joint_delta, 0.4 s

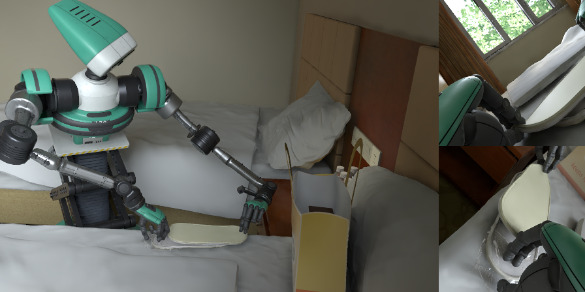R joints 102 22 -112 95 -114 31 -163, 502 71 22, -2 -4 -100, 36 93 -4, 24, tips 15 27 124, 24 66 126, 6 67 125, -10 40 66, -21 39 59. L joints 46 40 -12 41 132 -76 -110, 612 364 35, 42 -58 -70, -41 57 -71, 0, tips 15 -35 124, 23 -46 124, 6 -47 126, -10 -43 56, -22 -42 51. Torso joints 68. Camera 1709 -420 819, -81 49 -34, 50 86 5

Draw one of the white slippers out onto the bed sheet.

R495497498494499496498499t500500500i500500499r500500500l500500500 L500500500500500501500500t505461479i493518490m497520486r500501501l500500500
